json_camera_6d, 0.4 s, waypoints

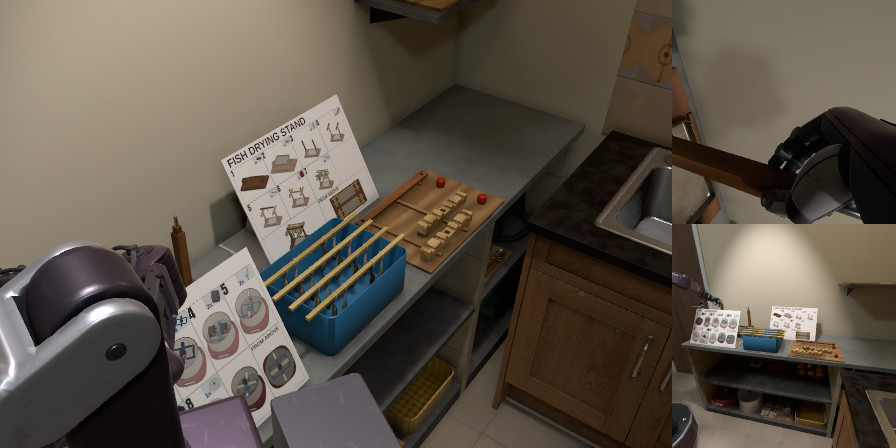R -493 129 1204, 43 19 88, -85 -26 47, 15, tips 12 24 104, 20 52 105, 5 51 105, -9 36 47, -18 35 43. Base. Camera 1079, 1 -80 -60
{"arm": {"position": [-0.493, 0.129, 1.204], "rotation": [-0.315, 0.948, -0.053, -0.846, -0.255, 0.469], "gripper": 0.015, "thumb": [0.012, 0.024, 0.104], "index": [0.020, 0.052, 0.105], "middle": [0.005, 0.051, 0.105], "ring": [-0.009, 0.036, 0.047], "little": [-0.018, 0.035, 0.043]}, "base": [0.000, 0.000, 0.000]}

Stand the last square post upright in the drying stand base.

{"arm": {"position": [-0.498, 0.130, 1.206], "rotation": [-0.315, 0.948, -0.055, -0.846, -0.253, 0.470], "gripper": 0.000, "thumb": [0.016, 0.042, 0.099], "index": [0.018, 0.044, 0.103], "middle": [0.004, 0.043, 0.101], "ring": [-0.009, 0.036, 0.047], "little": [-0.018, 0.035, 0.044]}, "base": [0.000, 0.000, 0.000]}
